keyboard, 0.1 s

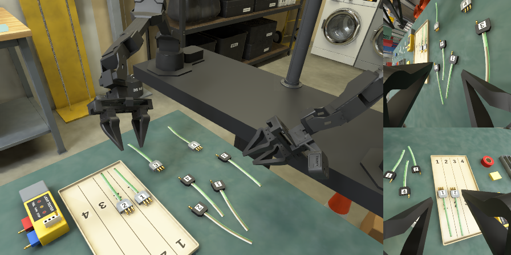R -132 383 454, 24 72 -65, -70 -33 -63, 48. L 154 417 451, -76 65 1, 64 74 22, 48. Camera 518, 1 59 81, 100 -2 0

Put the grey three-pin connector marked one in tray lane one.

R> r3 w3
